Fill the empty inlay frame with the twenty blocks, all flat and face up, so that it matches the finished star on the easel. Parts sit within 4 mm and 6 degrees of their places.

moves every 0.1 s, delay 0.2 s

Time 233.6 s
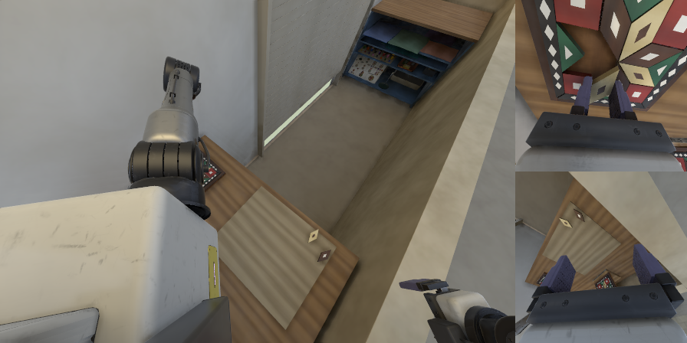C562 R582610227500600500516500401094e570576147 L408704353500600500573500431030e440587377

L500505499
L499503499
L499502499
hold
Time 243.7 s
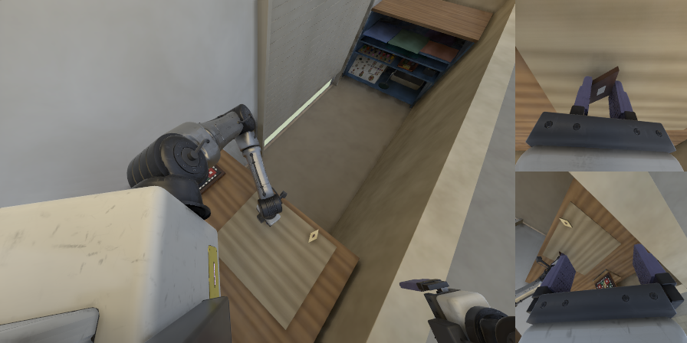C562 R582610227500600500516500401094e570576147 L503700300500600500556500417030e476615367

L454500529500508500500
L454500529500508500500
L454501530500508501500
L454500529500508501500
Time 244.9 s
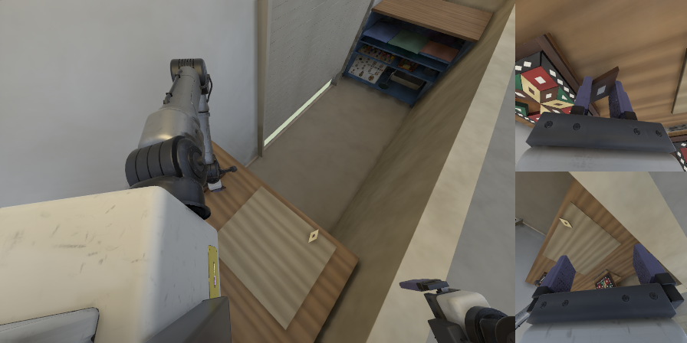C562 R582610227500600500516500401094e570576147 L443700338500600500524500403030e446583379

L454500529500508500500
L454500529500507501500
L459502526500507501500
L465504522500506500500
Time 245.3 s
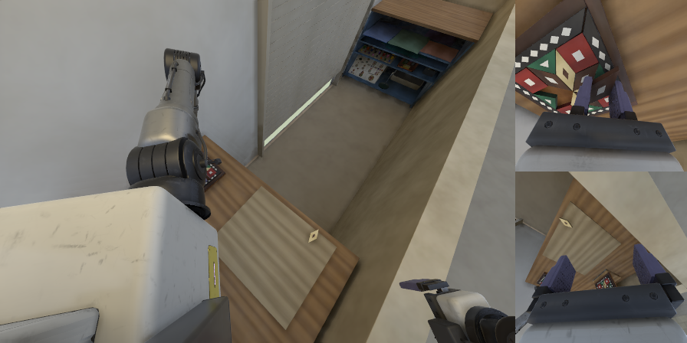C562 R582610227500600500516500401094e570576147 L425700350500600500513500401030e444579379

L472506517500505500500
L478507514501504500500
L486506509501503500500
L491504505
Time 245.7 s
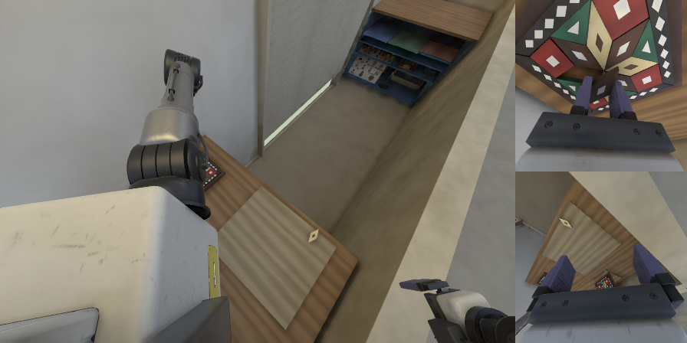C562 R582610227500600500516500401094e570576147 L411702359499600500505500400030e442583378

hold
L499501501
hold
hold
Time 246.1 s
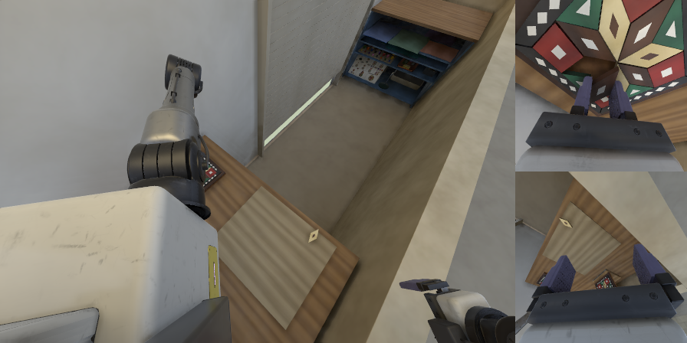C562 R582610227500600500516500401094e570576147 L407703361499600501503501400030e442585378

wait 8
L500502500
L499504500499501499500
L499505500
L499505500500500500500
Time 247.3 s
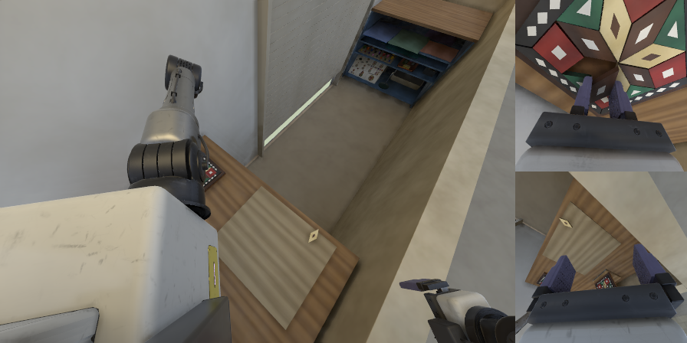C562 R582610227500600500516500401094e570576147 L407705361500600500502500400030e442586377

L500505500
L499504500
hold
L499501499
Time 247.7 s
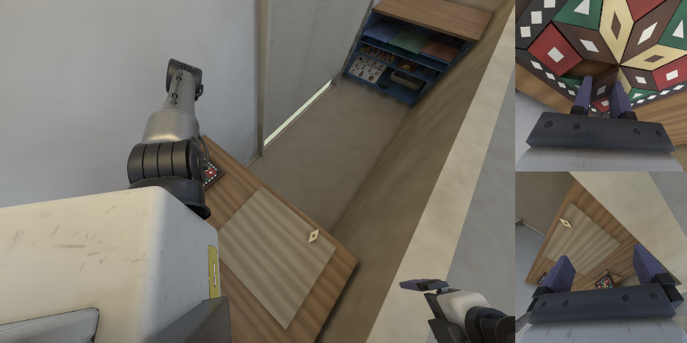C562 R582610227500600500516500401094e570576147 L407706361500600500503500400030e442588377

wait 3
L499500500500500500515
L499500500500500500508
hold
hold
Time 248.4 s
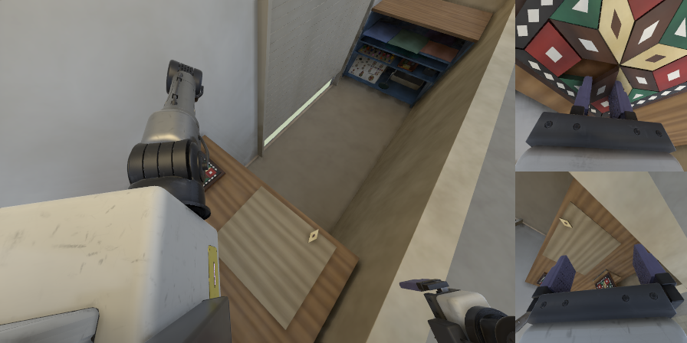C562 R582610227500600500516500401094e570576147 L407707361500600500502500400030e442588377

hold
hold
hold
hold
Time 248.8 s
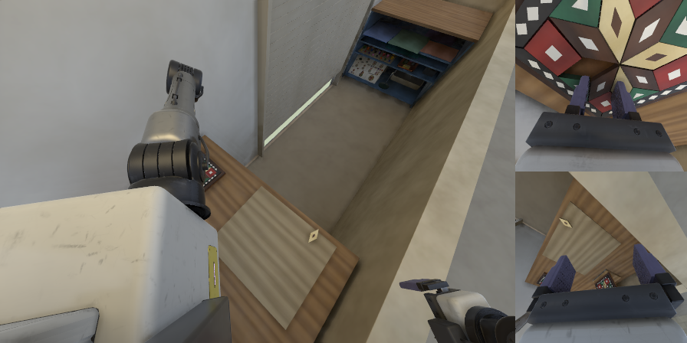C562 R582610227500600500516500401094e570576147 L407707361500600500503500400038e442588377

L501494500
L502488500500500500506
L507487497500498500500
L514490492500497500500
L524493487500495500500
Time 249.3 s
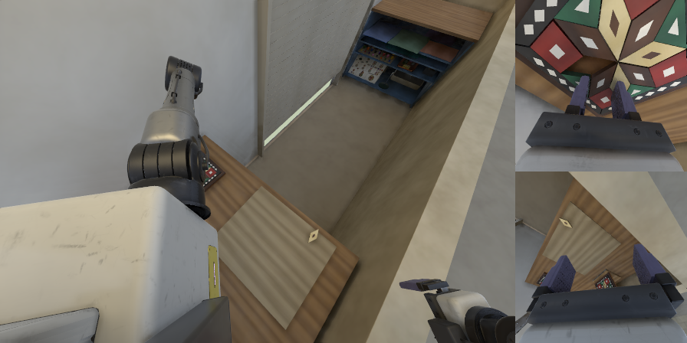C562 R582610227500600500516500401094e570576147 L408703360500600500504500400038e442584378

L533495483500493500500
L541497479500491500500
L545499476500490500500
L547500475499490500500
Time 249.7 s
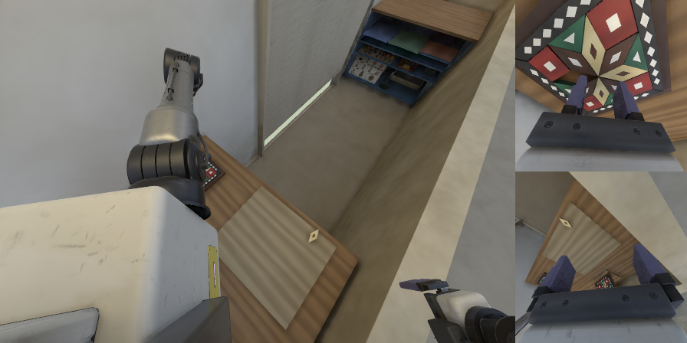C562 R582610227500600500516500401094e570576147 L424700352500600500516500401044e443580379

L547500475499490500500
L547500475500490500500
L547500474500490500500
L547500475500490500500
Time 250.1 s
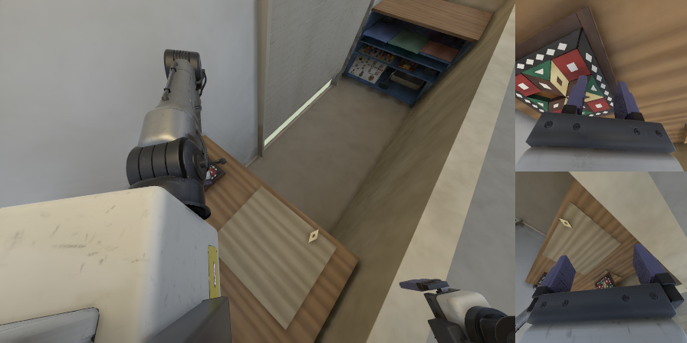C562 R582610227500600500516500401094e570576147 L442700342499600500528500404044e446581379

L548500475500490499500
L547500475500490499500e517520498
L547500475500490500500
L548500475500490500500
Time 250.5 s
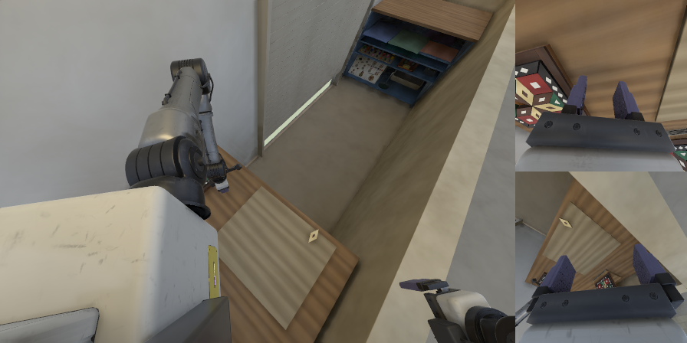C562 R582610227500600500516500401094e570576147 L462700331500600500542500409044e450588378

L546501475500490500500
L547501475500490500500
L548500475500490500500
L547500475500490500500
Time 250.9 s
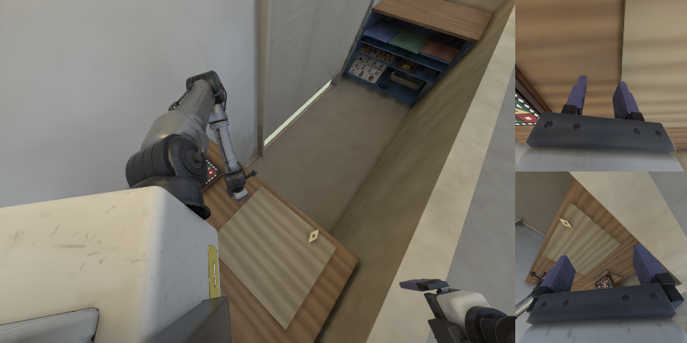C562 R582610227500600500516500401094e570576147 L485700319500600500557500418044e460599376

L547500475500490500500
L547500475500490500500
L547500475500490499500
L547500475500490499500
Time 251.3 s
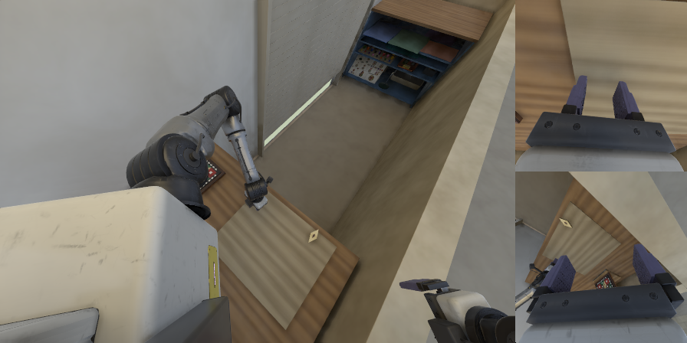C562 R582610227500600500516500401094e570576147 L503700309499600500568500426044e472610371

L547500475500490500500
L548500475500490500500
L548500475500490500500
L547500475500490500500
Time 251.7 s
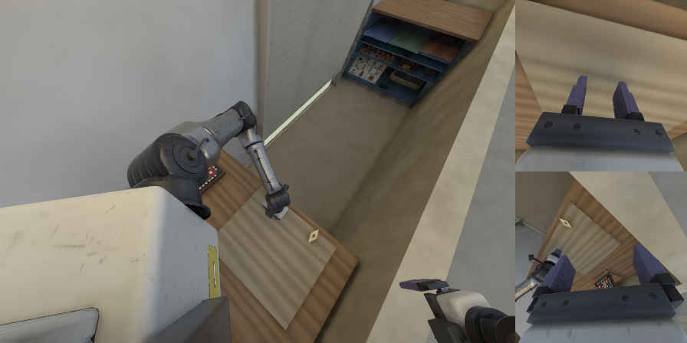C562 R582610227500600500516500401094e570576147 L523700299500600500578500437044e486619362

L547499475500490499500
L547499475500490499500
L546500475500490500500
L542502478500491500500
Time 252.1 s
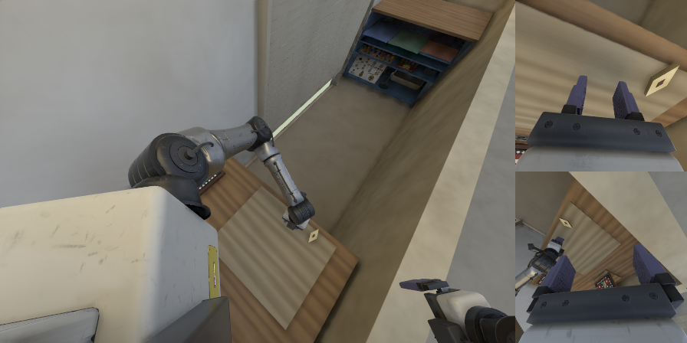C562 R582610227500600500516500401094e570576147 L546700286500600500587500452044e500625351

L536503481500492500500
L528505485500494499500e520503478
L522506488500495499500
L514505493
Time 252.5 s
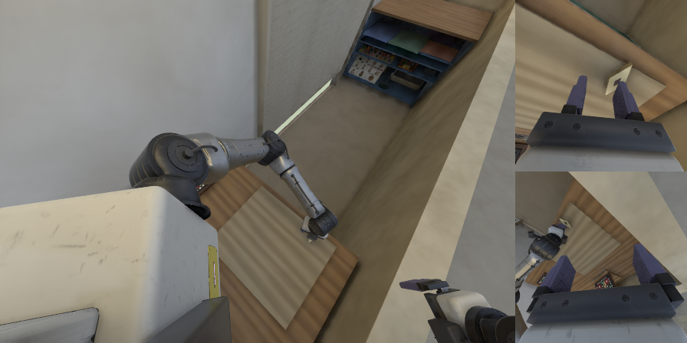C562 R582609227500600500516500401094e570576147 L561702278500600500592500461044e511629339

L508503496500498500500
hold
L502501500
hold
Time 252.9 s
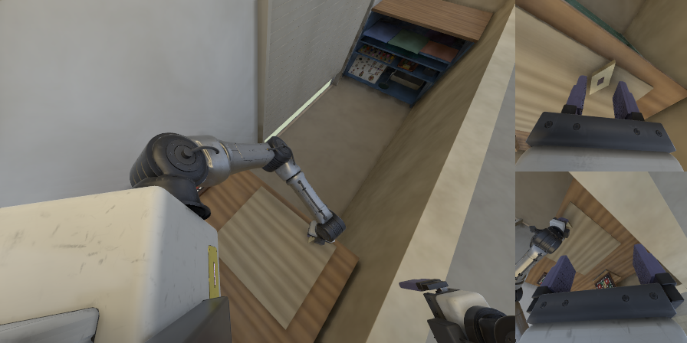C562 R582610227500600500516500401094e570576147 L564703277500600500593500464044e514630335

hold
hold
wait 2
L498506499
L496512498
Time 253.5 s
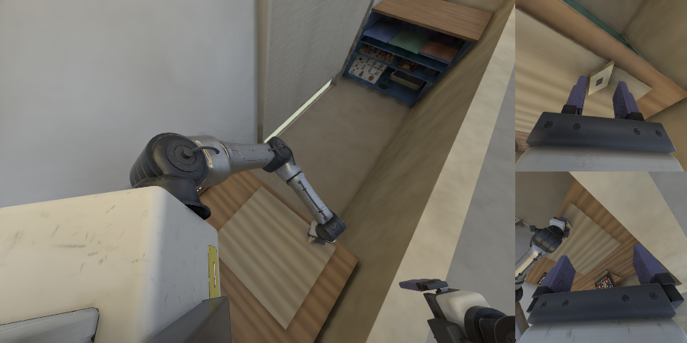C562 R582610227500600500516500401094e570576147 L564704277500600500593500464044e514630335

L497513498
L499510500
L501506500
L500504501
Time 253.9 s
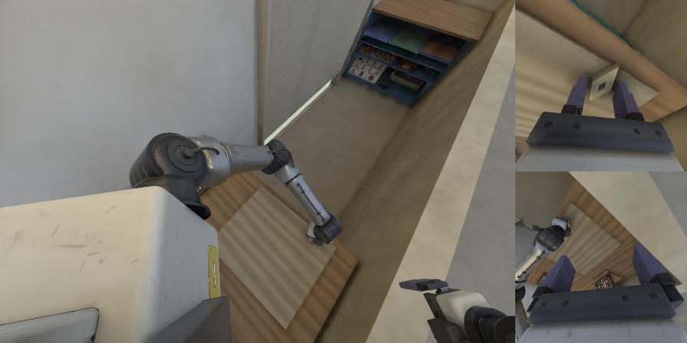C562 R582610227500600500516500401094e570576147 L563708276500600500593500464044e513632333

hold
hold
L500500500500500500460
L500500500500500500460
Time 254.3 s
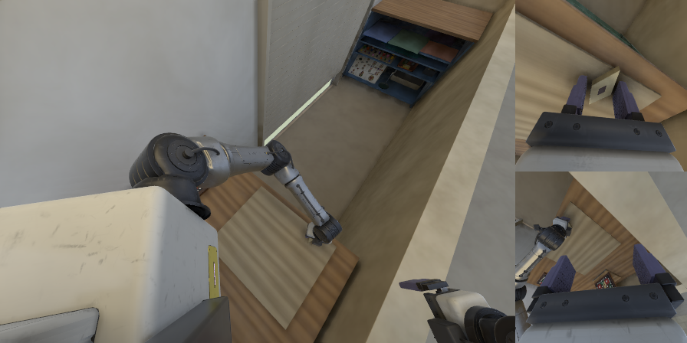C562 R582610227500600500516500401094e570576147 L563709277500600500593500464044e513632333

L500500500500500500460
hold
L500500500500500500462
hold
hold
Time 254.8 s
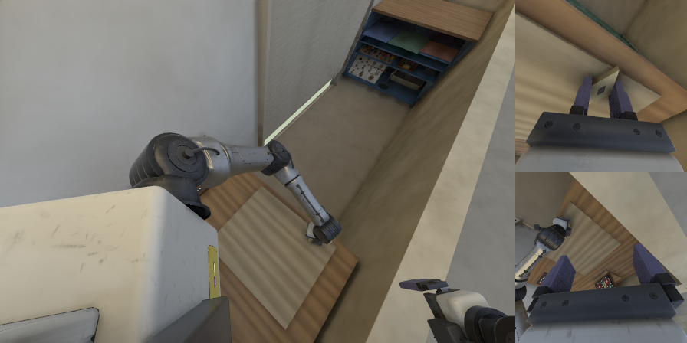C562 R582610227500600500516500401094e570576147 L563709276500600500593500464030e513632333

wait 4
L500492500
L499485500
L494483504500502500500
L487485508500505500500
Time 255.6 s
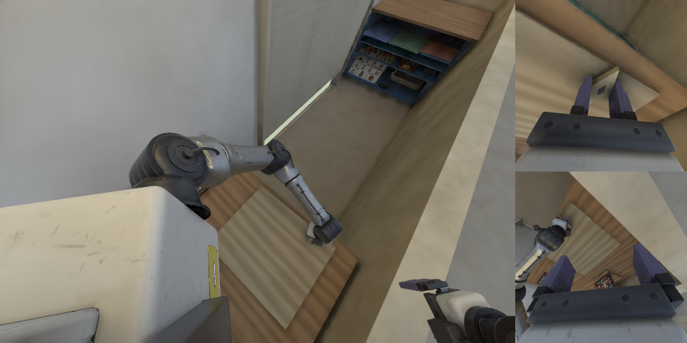C562 R582610227500600500516500401094e570576147 L563706277500600500593500464030e513631334

L476487514500509500500
L468489519500512500500
L461494523500514501500
L457499526500516501500
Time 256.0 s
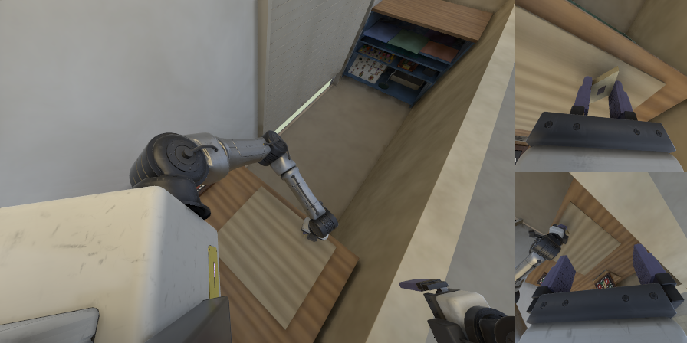C562 R582610227500600500516500401094e570576147 L552700283501600500587499450030e507627344

L456500526500517500500
L455500527500517500500
L455501527500517500500
L455501527500517500500
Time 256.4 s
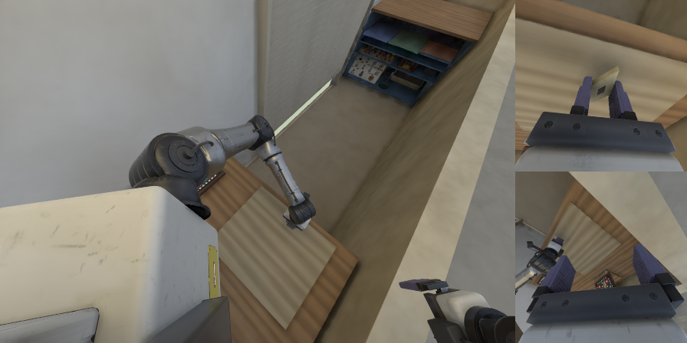C562 R582610227500600500516500401094e570576147 L535700293501600500574500432030e495621357

L455500527500516501500
L455500527500516501500
L455500527500517500500
L455500526500517500500
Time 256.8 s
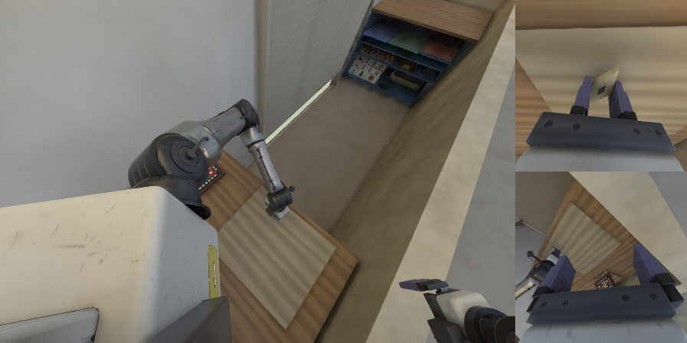C562 R582610227500600500516500401094e570576147 L515700305500600500555500416030e481613367

L455500527500517500500
L455501527500516500500
L455500527500516501500
L455500527500517501500
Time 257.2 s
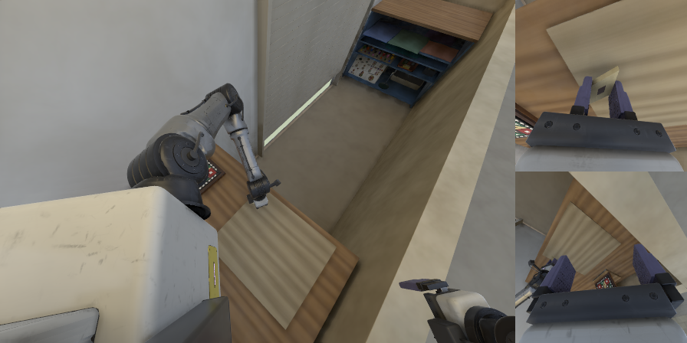C562 R582610227500600500516500401094e570576147 L493700318500600500529500404030e468603374

L455500527500517500500
L455500527500516500500
L455500527500516500500
L455500527500517500500
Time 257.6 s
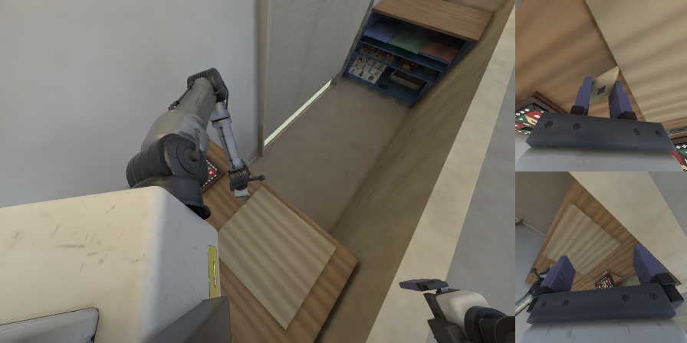C562 R582610227500600500516500401094e570576147 L474700330500600500504500400030e456592378

L455500527500517500500
L455500527500517500500
L456500526500516500500
L455500526501516500500
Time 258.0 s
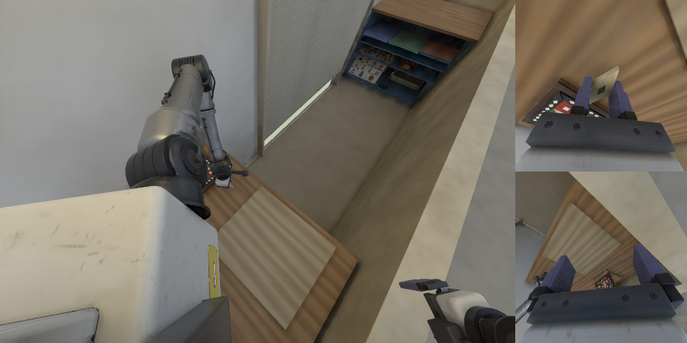C562 R582610227500600500516500401094e570576147 L457700340500600500481500402030e448582379

L455500527501517500500
L455500527500517501500
L455500527500516501500
L456500527500516500500
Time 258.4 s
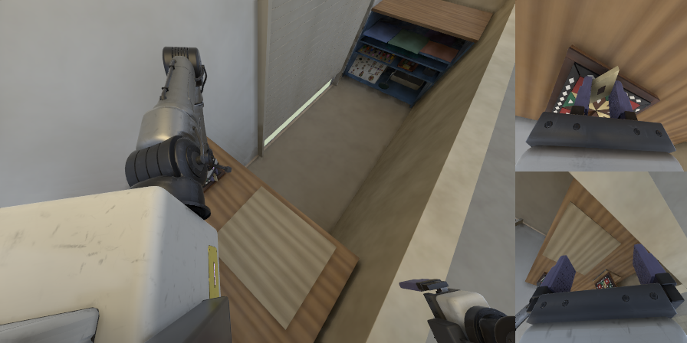C562 R582610227500600500516500401094e570576147 L437700352500600500457500410030e445577379

L460502524500515500500
L465504520500513500500
L472506516500511500500
L479507512500508500500
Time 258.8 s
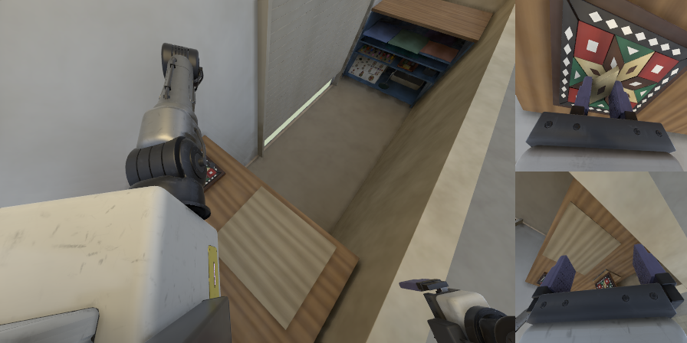C562 R582610227500600500516500401094e570576147 L420701362500600500439500421030e444578379

L487506508500505500500
L492504505500503500500
L497502503500502500500
hold
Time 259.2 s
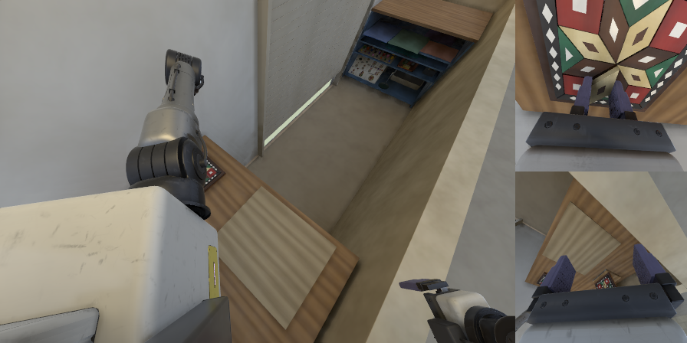C562 R582610227500600500516500401094e570576147 L413703366500600500432500427030e444582378

hold
hold
L500500500
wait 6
L500503500
L500506501
L500507501
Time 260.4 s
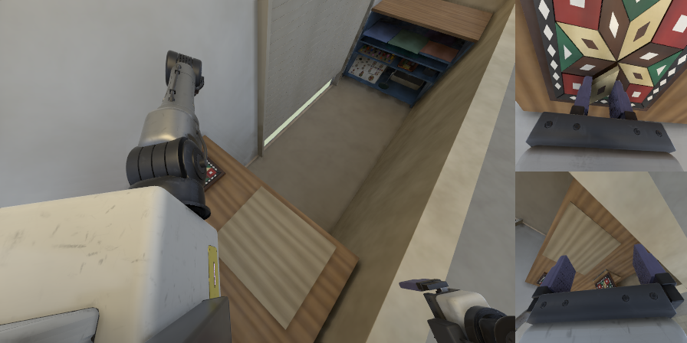C562 R582610227500600500516500401094e570576147 L413704366500600500431500427030e444583378

L500506500
L500504500
L500503500
L499502500
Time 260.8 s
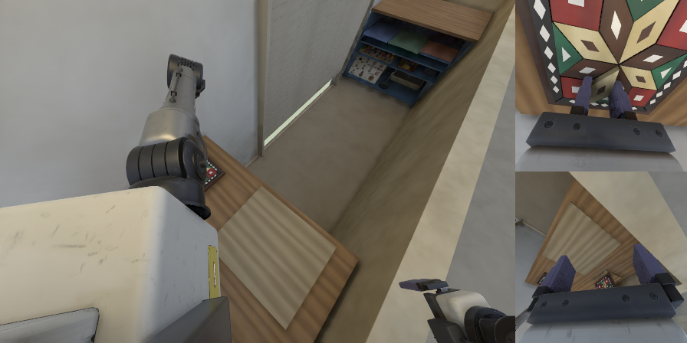C562 R582610227500600500516500401094e570576147 L413706367500600500431500427030e444585378

hold
hold
L500500500
hold
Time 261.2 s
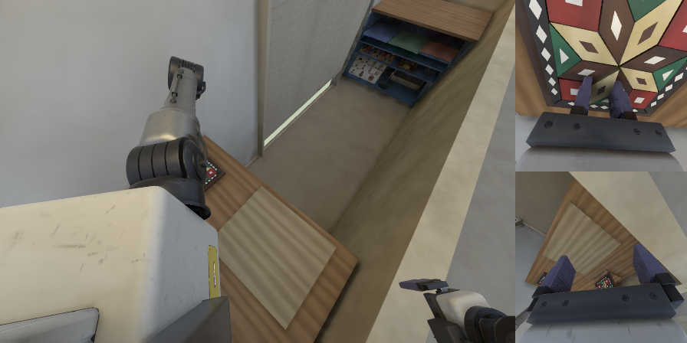C562 R582610227500600500516500401094e570576147 L413707367500600500431500427030e444586378

hold
L500500500501500500514
L500500500501500500508
hold
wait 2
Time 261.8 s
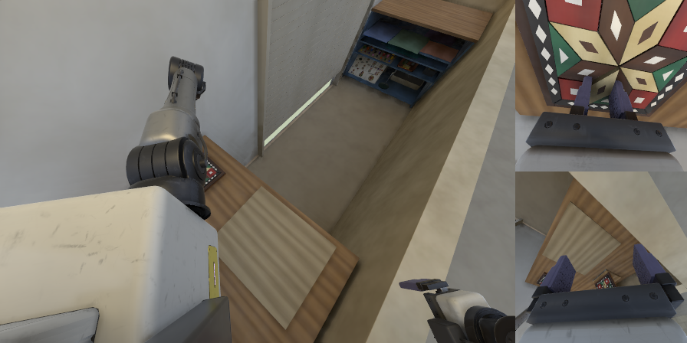C562 R582610227500600500516500401094e570576147 L413707367500600501431500427038e444586378

hold
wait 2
L500494500
L501487500500500500540
L502482500500500500540
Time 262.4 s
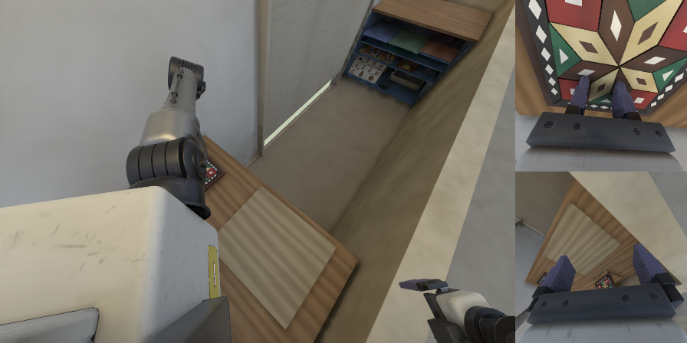C562 R582610227500600500516500401094e570576147 L413706366500600501431500427038e444585378

L505479498499500500540
L508470495499501500540
L510462494500500500540e492456501
L512458494500500500540
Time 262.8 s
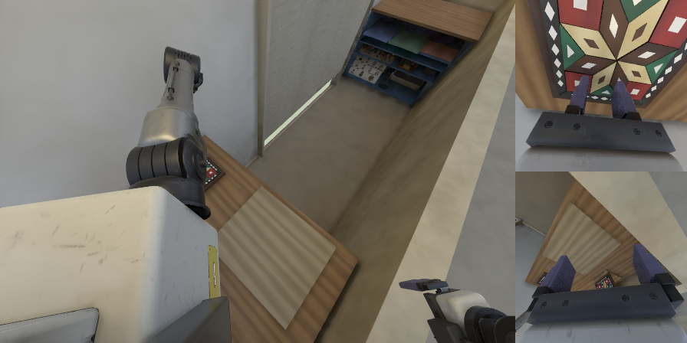C562 R582610227500600500516500401094e570576147 L414698366500600500431500427047e443574379

L513459493500500499534
L513464492
L514470492
L512480493
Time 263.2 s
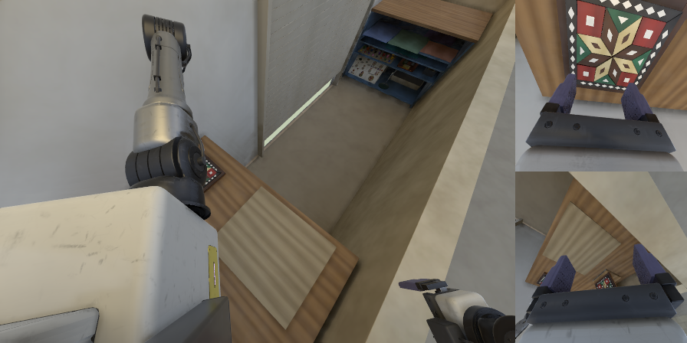C562 R582610227500600500516500401094e570576147 L420679363500600501431501428087e439555377

L510489495
L507496496
L505498498
hold
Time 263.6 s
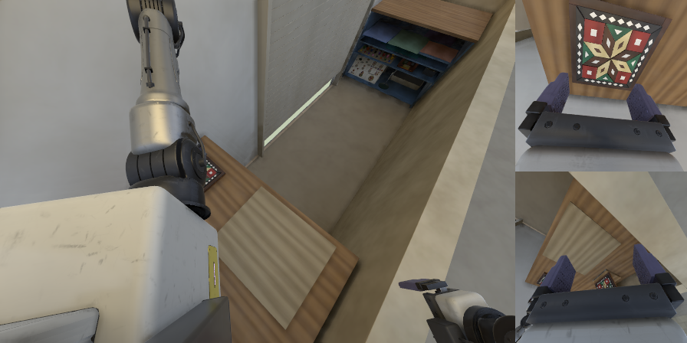C562 R582610227500600500516500401094e570576147 L424673360500600501431500428094e440548376

hold
hold
hold
hold
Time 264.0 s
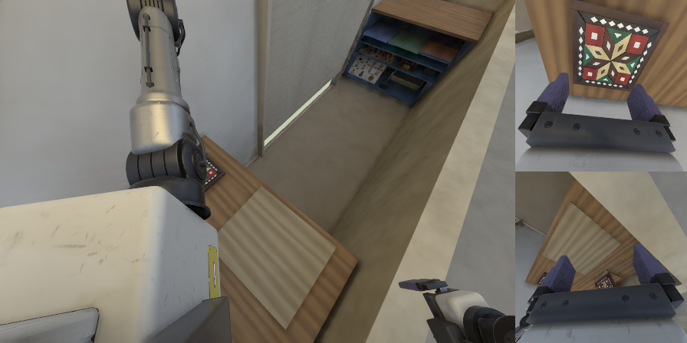C562 R582610227500600500516500401094e570576147 L425673360500600500431500428094e441548376

hold
hold
hold
hold
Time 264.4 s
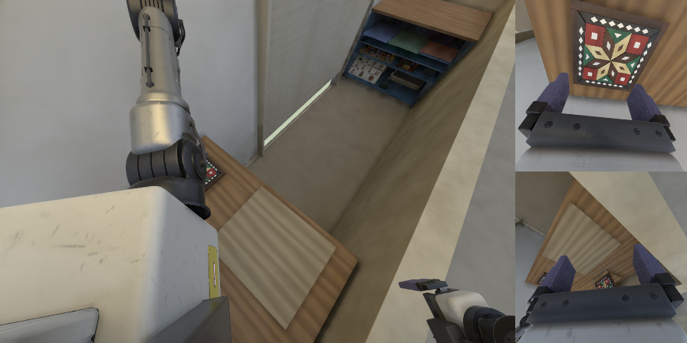C562 R582610227500600500516500401094e570576147 L425673360500600500431500428094e440548376

hold
hold
hold
hold
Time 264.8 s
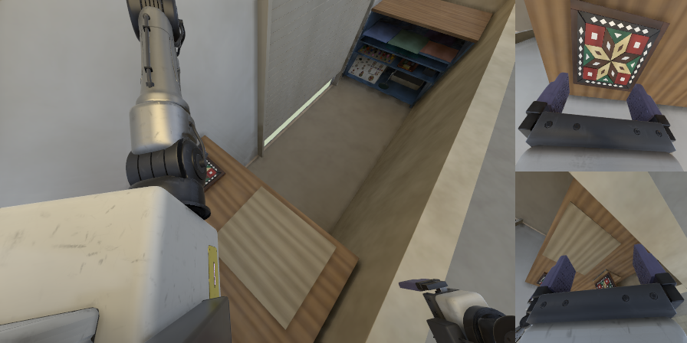C562 R582610227500600500516500401094e570576147 L425673360500600500431500428094e440548376

done
